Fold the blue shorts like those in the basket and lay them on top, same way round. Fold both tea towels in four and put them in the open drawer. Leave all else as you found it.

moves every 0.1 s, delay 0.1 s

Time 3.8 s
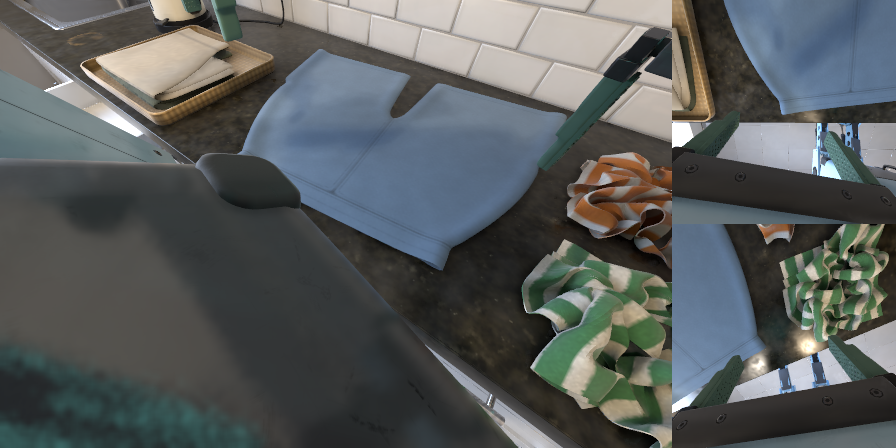C556 R557538279501600500561500421110e588498210 L463529345500600500561500421110e394495317 E551556

hold
E507490
E524464
E545432
E562406
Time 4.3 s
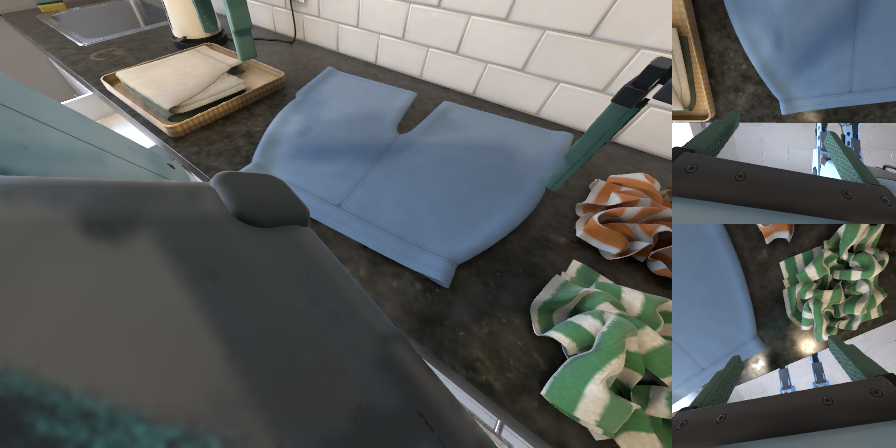C549 R561540272501600500554500416110e586500201 L472531346500600500555500416110e401498324 E556549

E567399
E558413
E537444
hold
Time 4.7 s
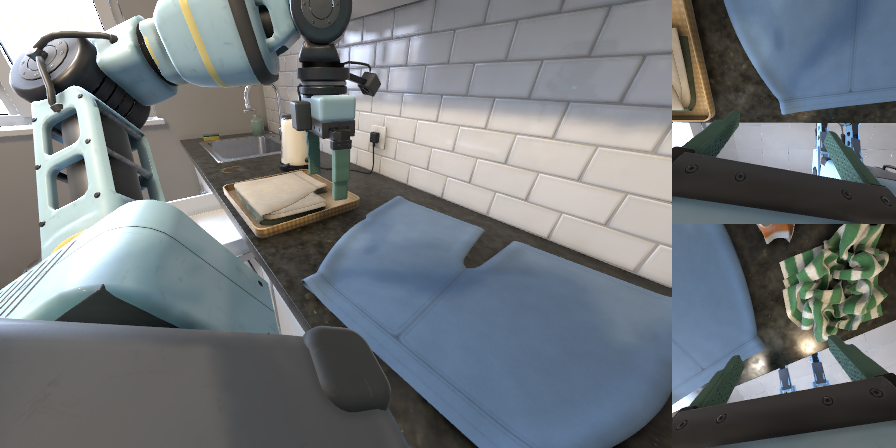C527 R569548253501600500532500405110e576508178 L501539346500600500532500405110e427506342 E571527

hold
hold
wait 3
E499500
E485498
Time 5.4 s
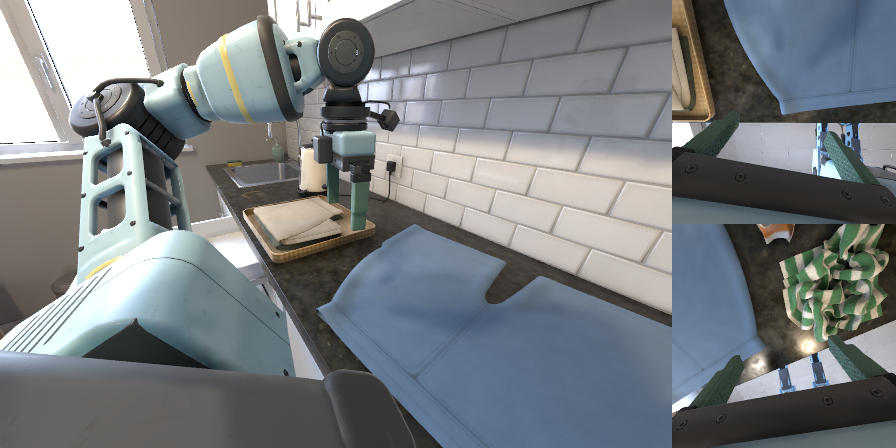C525 R570549251501600500530500404110e575509176 L504540346500600500530500405110e430507344 E572525

E460494
E427490
E395485
E370482
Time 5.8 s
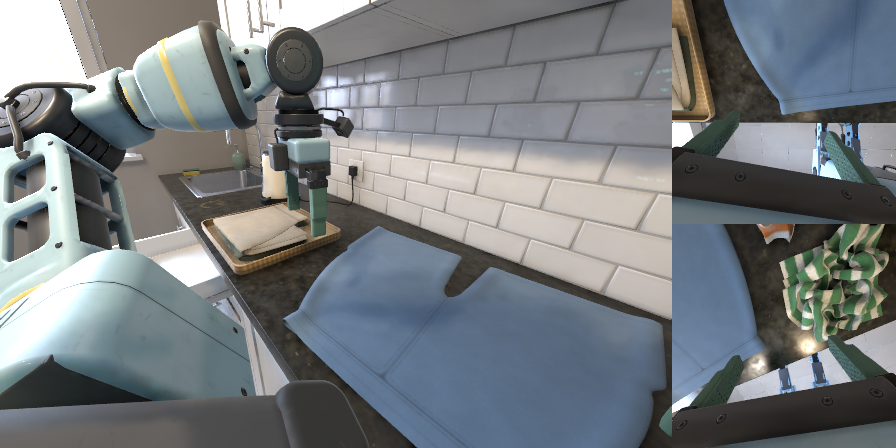C523 R561550268501600500553500415110e586510197 L474541343500600500553500415110e403507322 E557523

E355480
E350479
E357480
E374482
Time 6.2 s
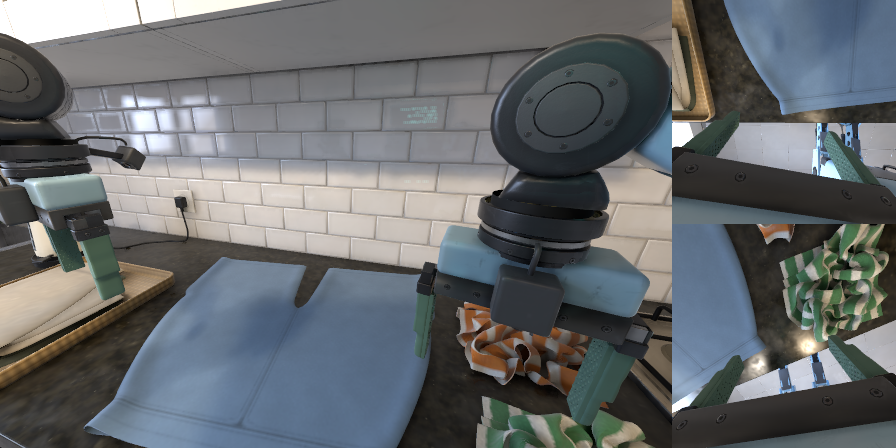C518 R525552297500600501593500463110e587512253 L410543305500600500593500464110e366509246 E521518

E401486
E435491
hold
hold
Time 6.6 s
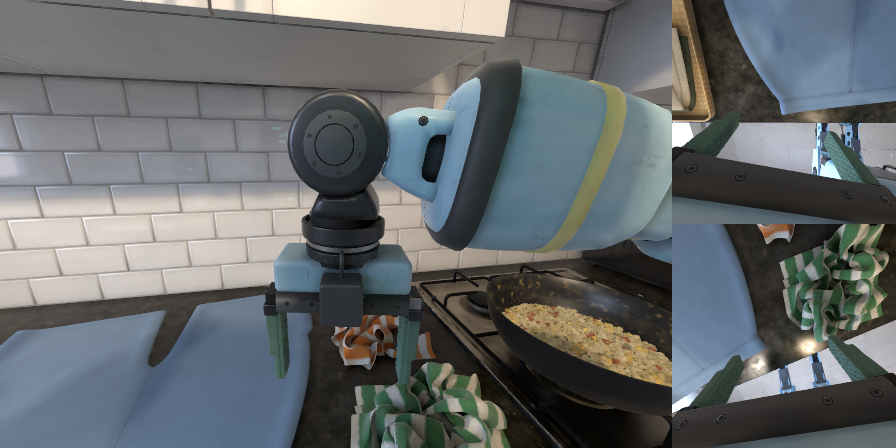C515 R500553301500600501600500497110e573513282 L389544270500600500600500498110e367511199 E501515

hold
hold
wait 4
L498500501501500499500
L495500503502500498500
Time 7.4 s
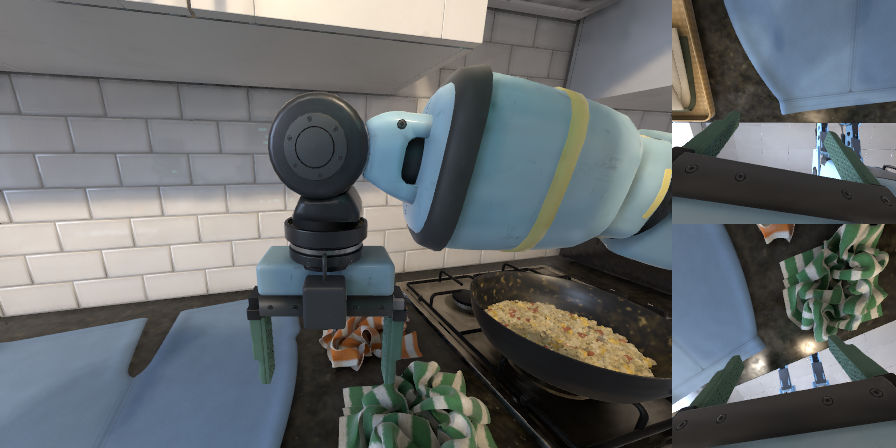C515 R499553301500600501600500499110e572513283 L388544268500600500600500499110e367511197 E500515

L492501505503501496500
L490502508504501495500
L487503510505501494500
L485504512506502492500
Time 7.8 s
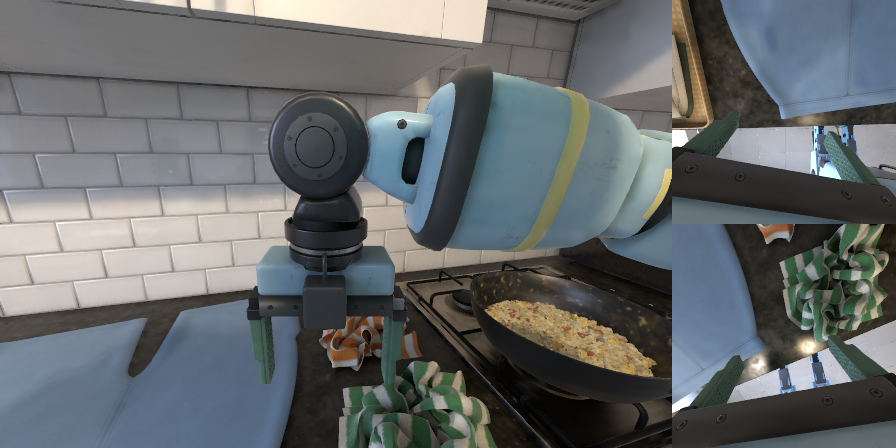C515 R499553301500600501600500499110e572513283 L385545271506600505600494498110e364517197 E500515

L483505514507502491500e486528506
L481507517508502491500e485531509
L480510520508503491500e486532512
L481513524508504490500e487533515
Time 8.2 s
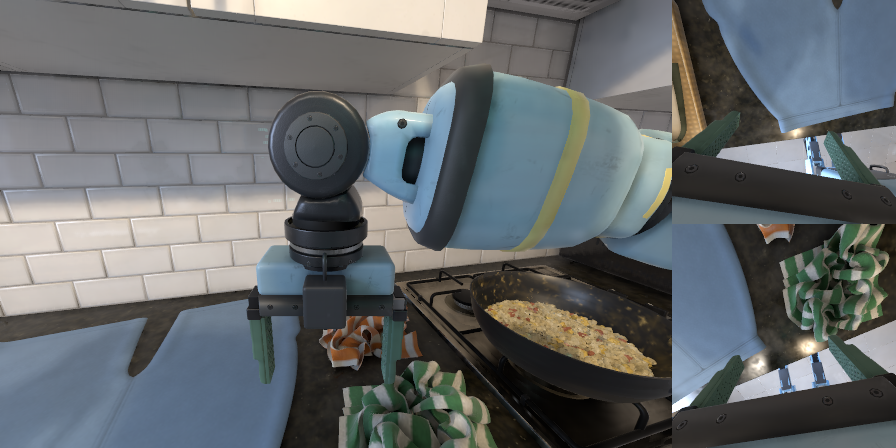C515 R499553301500600501600500499110e572513283 L377547277520597516598480493110e358530200 E500515

L483515528508505490500e488536521
L485517531509506491500e490536525
L489519535508507491500e493534529
L493520539508508492500e495530534
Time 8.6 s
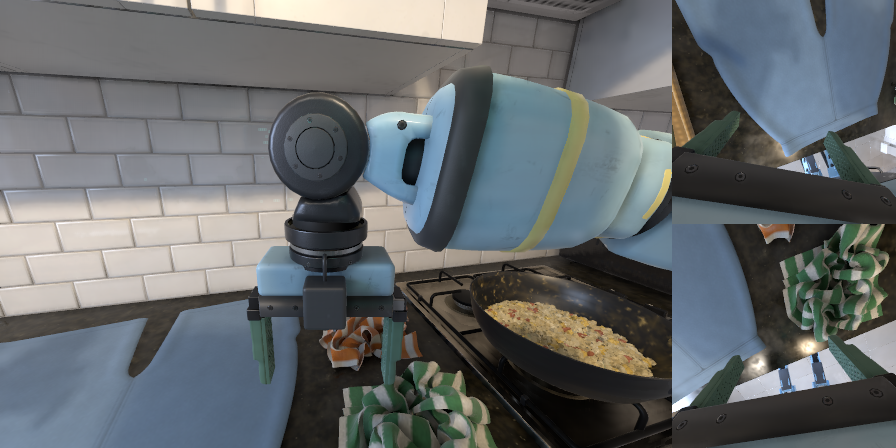C515 R499553301500600501600500499110e572513283 L370554290536590525593467482110e354545211 E500515

L498521543507509493500e499530538
Re500500500 L505519546507509495500e503525543
L511518549507510496500e506520544
L517514550507511498500e510514547
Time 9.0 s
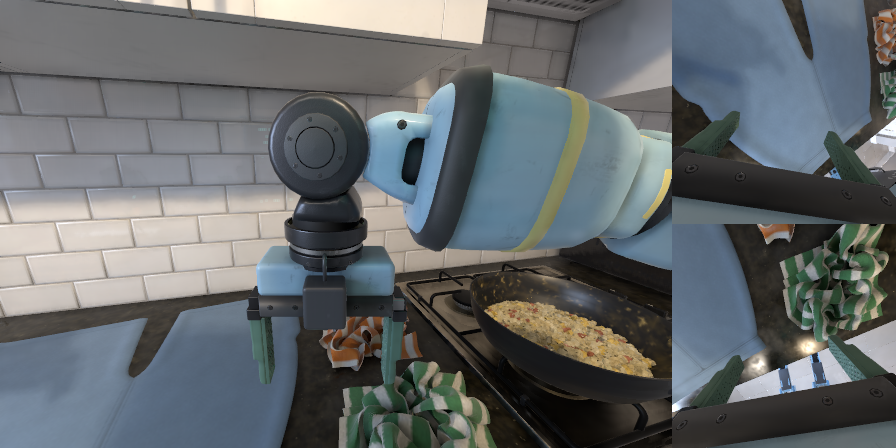C515 R499553301500600501600500499110e572513283 L370563309549582528585461466110e355556230 E500515

L522511550506512500500e514507549
L527508550506513502500e518502550
L530504548506513504500e521497547
L533502544505513505500e523492543
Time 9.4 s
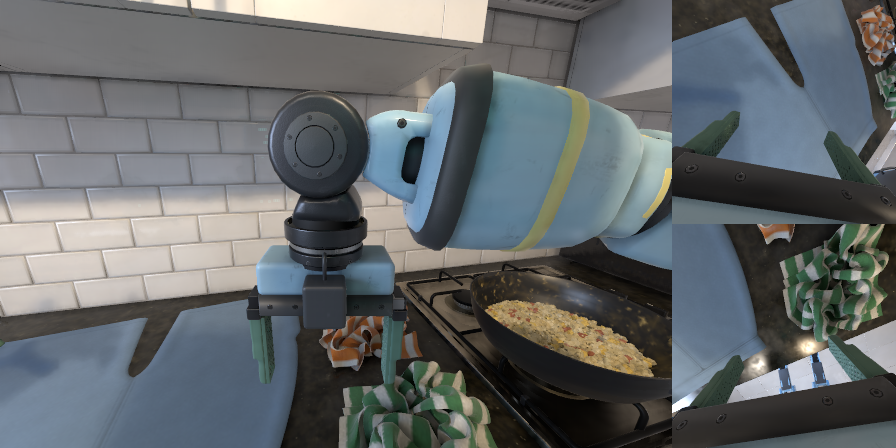C515 R499553301500600501600500499110e572513283 L380568331554580525577465446110e363558251 E500515

L534500540504513506500e525486541
L533499536504514507500e527484537
L531497531504514508500e528482535
L528495526503513509500e528479530
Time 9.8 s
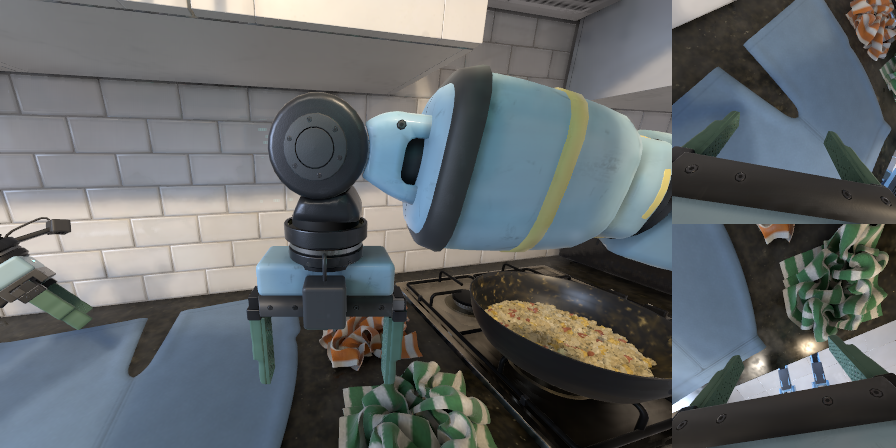C515 R499553301500600501600500499110e572513283 L395568348551584519566475429110e375551268 E500515

L524492522503512510500e526478525
L519489519504510510500e525478519
L516488516504508509500e522479514
L513487513503507508500e522480513
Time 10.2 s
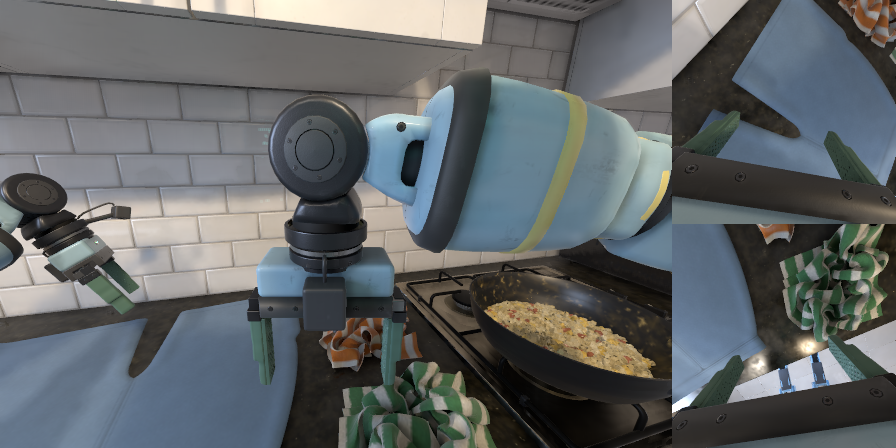C515 R499554301500600501600500499110e572513283 L405564357542590515556488418110e386541278 E500515

L510488510503506508500e518483509
L508487508503505507500e515484506
L506491506502504506500
L504493505502503504500
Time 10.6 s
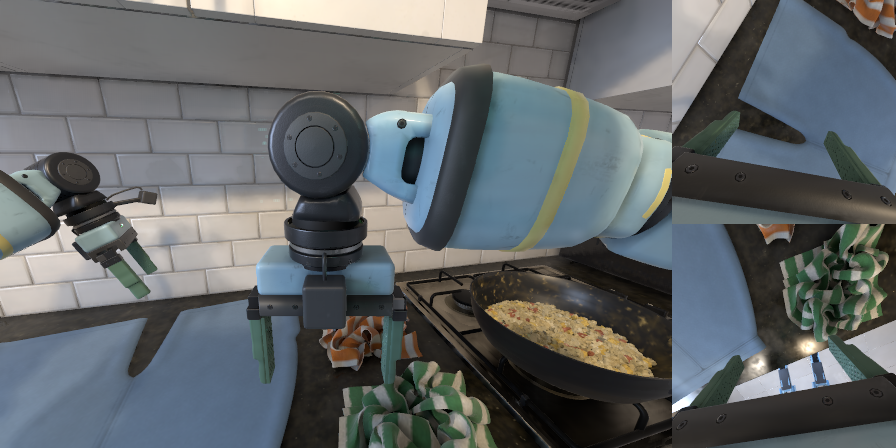C515 R499553301500600501600500499110e572513283 L409558361533593516549497413110e394534281 E500515

L502495503501501503500
hold
hold
hold
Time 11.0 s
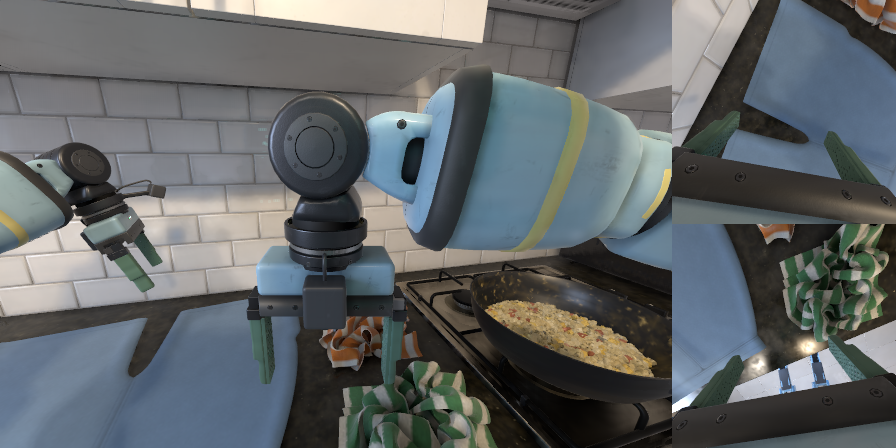C515 R499553301500600501600500499110e572513283 L410556362530594516548500412110e395533282 E500515

R499500500500501500495 L500500500500501500495
R494502497501506499500 L500500500
R487504493503511498494 L500500500500500500494
R484505491503513498500
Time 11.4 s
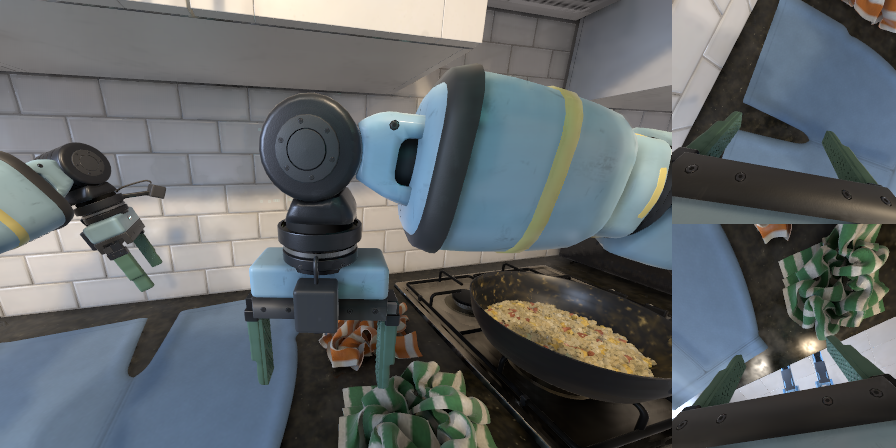C515 R496554300501600503599499490100e569512282 L410556362530594516547500412100e395533282 E500515

R484506491503513498495 L499500500500500500495
R485506492503513498500
R485505491503514499495 L501500500500500500495
R485505491503514499500
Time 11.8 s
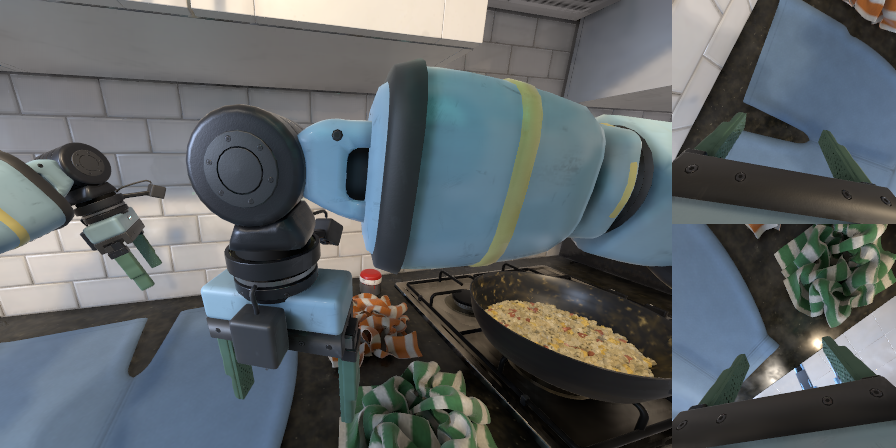C515 R489556296505600506595497470090e562509281 L410556362530594516547500412090e396533282 E500515

R485505491503513498495 L500500500500500500495
R484505492503513498500
R484505492503513498495 L500500500500500500495
R485505491503513498500e481503499
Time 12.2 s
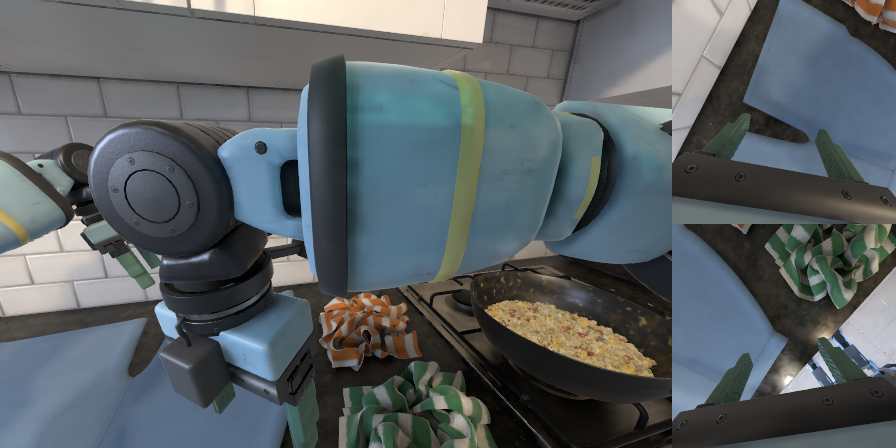C515 R482559292510599509587496451080e553507279 L410556362530594516547500412080e396533282 E500515

R485505491503513499495e481508502 L500500500500500500495
R485505491503514499500e480505499
R485505491503514498495 L500500500500500500495
R485505491503513498500
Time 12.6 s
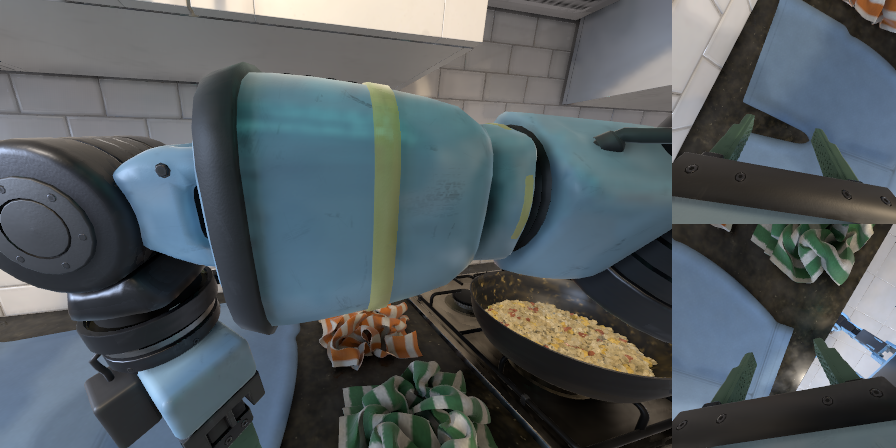C515 R476561288514598512575497434070e544508278 L410556362530594516547500412070e396533282 E500515

R487504493503511499495 L500500500500500500495
R493502496502506499500
hold
L500500500
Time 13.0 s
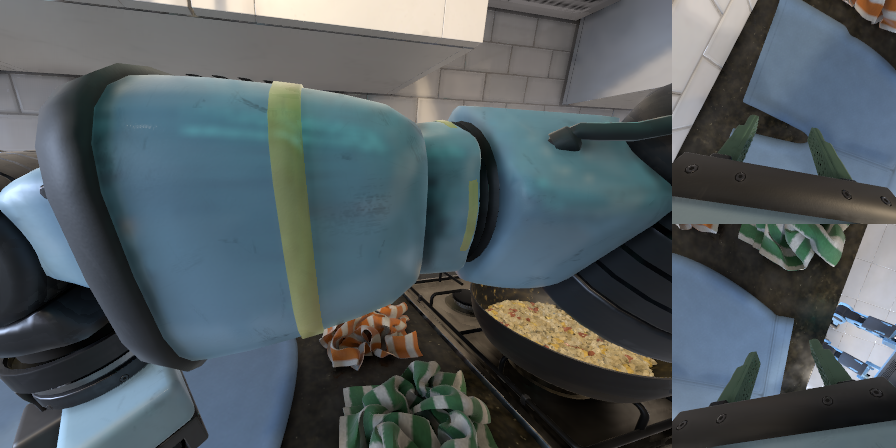C515 R472562286517598513568498426065e539508276 L410556362530594516547500412065e396533282 E500515

hold
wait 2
B500502500
B499505500
B498508500
